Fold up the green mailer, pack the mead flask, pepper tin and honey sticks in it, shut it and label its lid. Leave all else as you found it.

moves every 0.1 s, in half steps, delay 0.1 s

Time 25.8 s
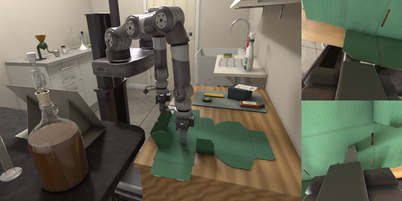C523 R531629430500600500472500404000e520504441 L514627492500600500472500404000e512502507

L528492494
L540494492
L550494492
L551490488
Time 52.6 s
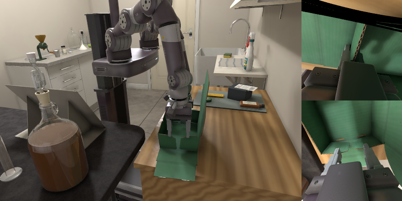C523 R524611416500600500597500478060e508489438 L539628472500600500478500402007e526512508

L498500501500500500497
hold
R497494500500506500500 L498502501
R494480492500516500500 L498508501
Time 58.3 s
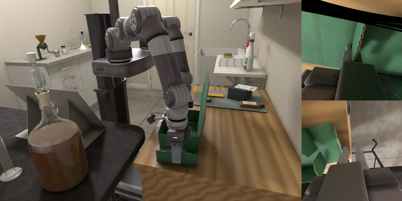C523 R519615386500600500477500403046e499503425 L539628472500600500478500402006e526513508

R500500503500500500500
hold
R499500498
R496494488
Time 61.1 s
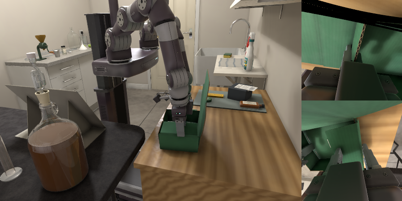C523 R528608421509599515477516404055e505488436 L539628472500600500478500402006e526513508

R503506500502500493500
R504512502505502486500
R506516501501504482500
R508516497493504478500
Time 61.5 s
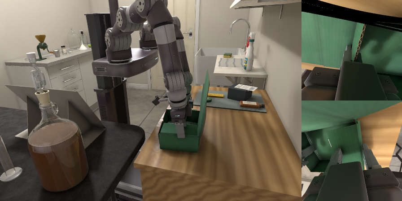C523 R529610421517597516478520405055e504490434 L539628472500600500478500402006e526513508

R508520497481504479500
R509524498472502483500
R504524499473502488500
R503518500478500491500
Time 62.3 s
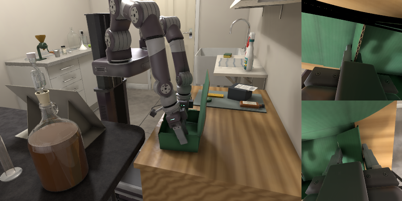C523 R531619420537592486478494403055e496501447 L539628472500600500478500402006e526513508

R499524483485498484500
R496524475492498486500
R497516482497500490500e478532504 Le500510497
Re487516510
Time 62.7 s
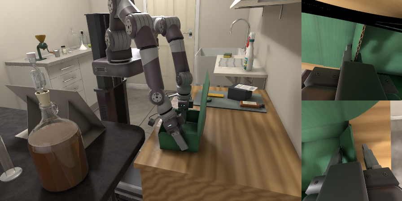C523 R531623416547586480477490403055e490509449 L539628472500600500478500402006e526513507

hold
hold
R500500500498500501460
R500500500498500501460
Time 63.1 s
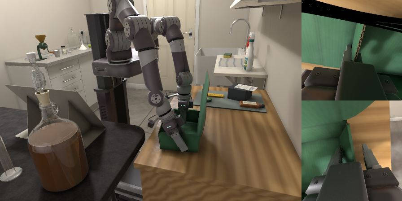C523 R531624416547586480477490403041e490510450 L539628471500600499478499403006e526513507

R500498497498500501460
hold
hold
hold
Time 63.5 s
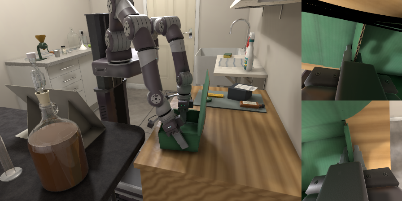C523 R531623415548586482478492403014e490509448 L539628471500600499478499402006e526512507

hold
R500510503498502501508
R500516503503502500500e502516496
R500516503503502500500e498520501 Le500512497
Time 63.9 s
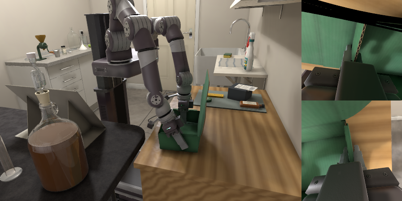C523 R531624415548586484478495403015e490510447 L539628471500600499478499402006e526513507

R501520504e499520506
R501522504e499524506 Le500510497
R501522504498500501508
R501522504
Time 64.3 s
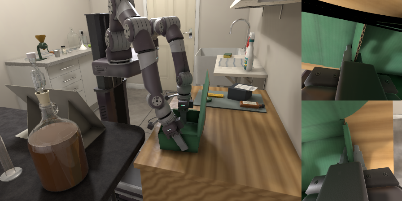C523 R531626415547587485478495403015e490512447 L539628471500600499478499402006e526513507

hold
hold
hold
hold
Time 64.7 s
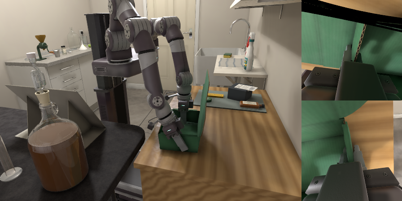C523 R531626415546587485477495403015e491512447 L539628471500600499478499402006e526513507

L499512506501500502509
hold
hold
hold
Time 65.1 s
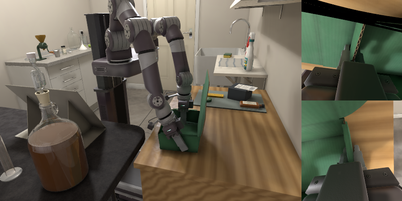C523 R531626415546587485477495403015e491512447 L539628471500600499478499402015e526513507

hold
L498504507
L496494505
L494490505
L494490499
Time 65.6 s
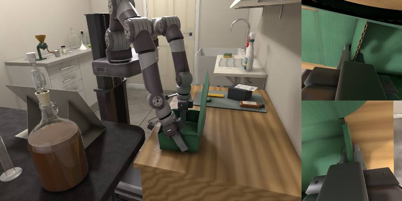C523 R531626415546587485477495403015e491512447 L538627472500600500478500402015e526512507

L497494500
hold
hold
hold
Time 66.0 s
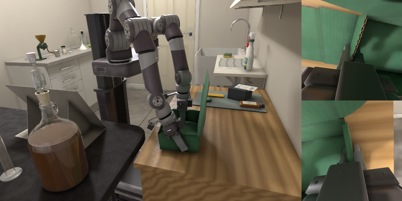C523 R531626415546587485477495403015e491512447 L538626472500600500478500402015e525511507

hold
L502500499
L503500498
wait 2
L500502500
hold
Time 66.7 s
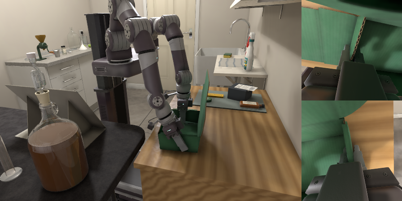C523 R531626415546587485477495403015e491512447 L538626472500600500478500402015e526511507

L500500500500500500494
hold
L500500500500500500497
hold
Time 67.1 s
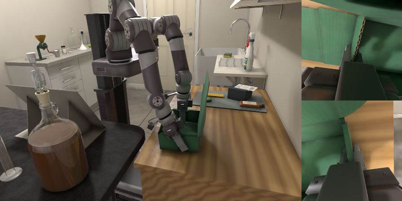C523 R531626415546587485477495403015e491512447 L538626471500600500478500402007e525511507

hold
hold
L501502502500500500497
L501506502
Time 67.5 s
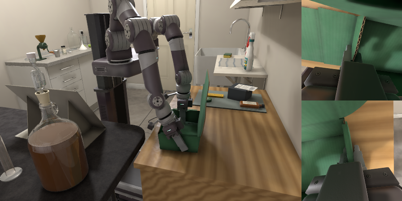C523 R531626415546587485477495403015e491512447 L538626471500600500478500402006e525511507

L501512502
L501518502
L501522502
L502524503
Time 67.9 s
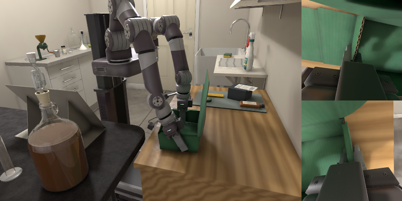C523 R531626415546587485477495403015e491512447 L538626471500600500478499402006e525512507

L501526504
hold
hold
hold
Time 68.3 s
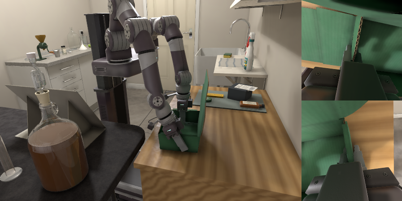C523 R531626415546587484477495403015e491512447 L538627471500600500478500402006e525512507

R502518503
R502522503
R502524503
R502524503500500497508
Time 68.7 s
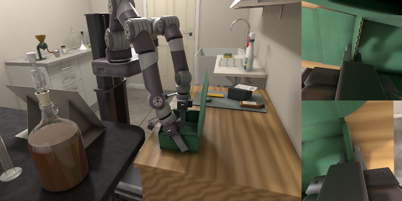C523 R531626415546587484477495403016e491512447 L538627471500600499478500402006e525512507

R502526503
hold
R504526505
hold
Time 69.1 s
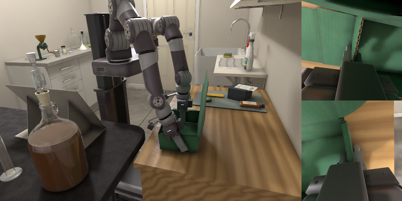C523 R531627415545588484477495403016e491512447 L538627471500600499478499402006e525512507

R504518505
R504512505
R504510505
hold
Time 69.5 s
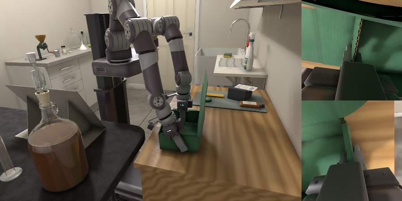C523 R531627415545588485477495403015e491512447 L538627470500600500478500402006e525512507

hold
R502516503
R502520503
R502524503 L500522507
R504528505
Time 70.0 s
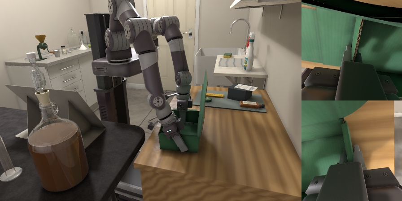C523 R531627415545588485477495403016e491512447 L538627471500600499478499402006e525512507

R504530505
R504530505
hold
hold
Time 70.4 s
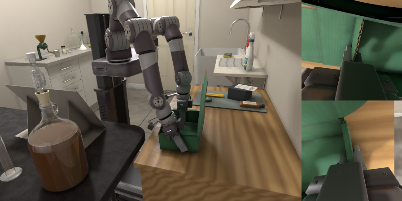C523 R531627415545588485477495403016e491513447 L538627471500600499478499402006e525512507

R504522505
R504514505
R504512505
hold
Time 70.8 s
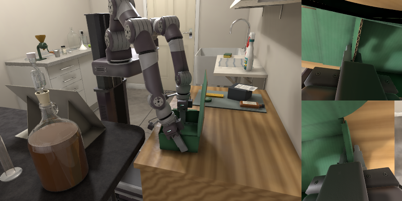C523 R531627415545588485477495403016e491512447 L538627471500600500478500402006e525512507

hold
R505512504498498494504 L500520507501500502514
hold
hold
hold
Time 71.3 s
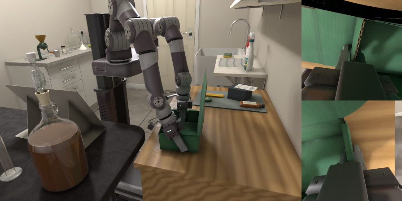C523 R531627415545588485477496403015e491512446 L538628471500600500478500403020e525513507

L501500502500500500500
L501478502
L503444500
L501416502
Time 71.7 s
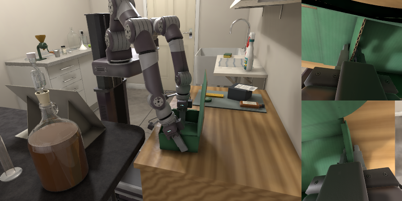C523 R531627415545588486477496403015e491512447 L538625471500600500478500403020e525507508

R504512502 L503412513
R504512502495498494504 L507428535
L512454561
L516484583
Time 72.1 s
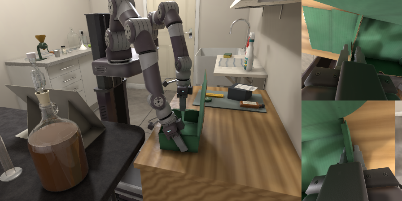C523 R531627415545588486477496403015e491512447 L539608477500600499478499403020e526491513

L522506594
L529520597
L530526595
L529526591
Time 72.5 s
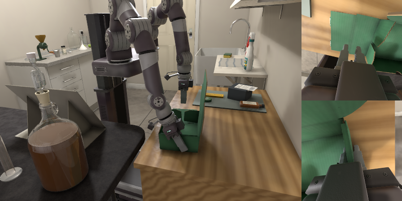C523 R531627415545588486477496403015e491512446 L545611499500600499478499403020e533488520

L526524581
L523520566
L515514546
L507506522
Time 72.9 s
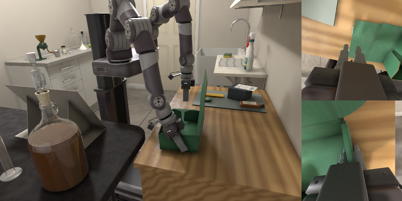C523 R531627415545588486477496403015e491512446 L549615513500600500478500403020e541490524

hold
hold
hold
L500508500500500500480
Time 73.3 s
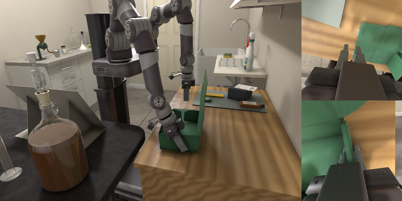C523 R531627415545588486477496403015e491512446 L550615514500600500478500403020e542490525

L501516502
L501522502
L501528502
L501534502
